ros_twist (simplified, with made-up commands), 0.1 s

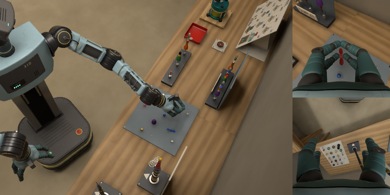R 500 -173 1131, 0 0 -100, 0 100 0, 112, tips 19 -66 131, 19 66 131, -19 66 131, -19 -66 131. L 635 520 891, 48 59 -65, 78 -63 1, 0, tips 19 4 131, 19 -8 131, -19 -12 131, -19 12 131. Base. Camera 966 -86 2239, -32 34 -88, 66 75 5

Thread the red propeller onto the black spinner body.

right_twist: {linear: {x: 0.000, y: 0.000, z: 0.000}, angular: {x: 0.00, y: 0.00, z: 0.00}}
right_gripper: {position: 0.112}
right_thumb: {thumb_x: 0.000, thumb_y: 0.000, thumb_z: 0.000}
right_index: {index_x: 0.000, index_y: 0.000, index_z: 0.000}
right_middle: {middle_x: 0.000, middle_y: 0.000, middle_z: 0.000}
right_ring: {ring_x: 0.000, ring_y: 0.000, ring_z: 0.000}
left_twist: {linear: {x: -0.125, y: 0.110, z: 0.154}, angular: {x: -0.01, y: -0.01, z: -0.46}}
left_gripper: {position: 0.000}
left_thumb: {thumb_x: 0.000, thumb_y: 0.000, thumb_z: 0.000}
left_index: {index_x: 0.000, index_y: 0.000, index_z: 0.000}
left_middle: {middle_x: 0.000, middle_y: 0.000, middle_z: 0.000}
left_ring: {ring_x: 0.000, ring_y: 0.000, ring_z: 0.000}
cmd_vel: {linear: {x: 0.000, y: 0.000}, angular: {z: 0.00}}
